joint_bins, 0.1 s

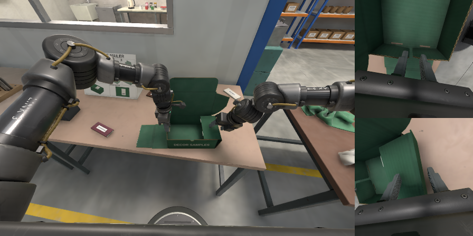R joints 97 41 -113 115 -47 -17 -19, 537 -197 89, 34 29 -89, 1 -95 -31, 58. L joints 101 6 -119 86 -60 17 -103, 535 59 84, -5 -7 -100, -100 9 5, 27. Torso joints 715. Base. Head 1 48. Camera 124 0 610, 67 1 -74, 2 -100 0

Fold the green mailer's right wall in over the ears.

131 111 125 125 112 125 143 135 128 128 128 128 128 128 128 69 128 128 128 128 128 128
